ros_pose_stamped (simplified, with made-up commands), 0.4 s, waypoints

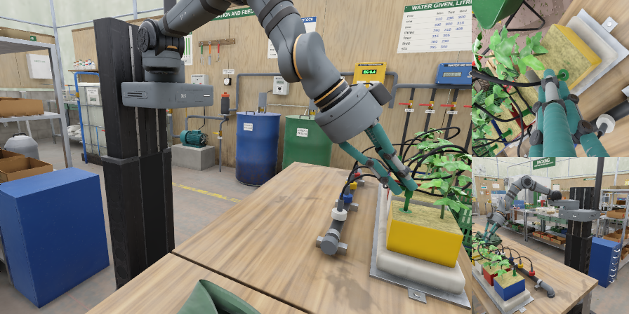R 782 -147 160, 64 22 -73, -7 -94 -33, 15. Base. Camera 724 -691 320, -46 85 -25, 87 49 2
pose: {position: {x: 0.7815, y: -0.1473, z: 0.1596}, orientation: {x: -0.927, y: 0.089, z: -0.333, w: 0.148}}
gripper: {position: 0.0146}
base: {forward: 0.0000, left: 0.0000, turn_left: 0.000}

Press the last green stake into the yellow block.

pose: {position: {x: 0.7811, y: -0.1472, z: 0.1286}, orientation: {x: -0.927, y: 0.089, z: -0.334, w: 0.147}}
gripper: {position: 0.0000}
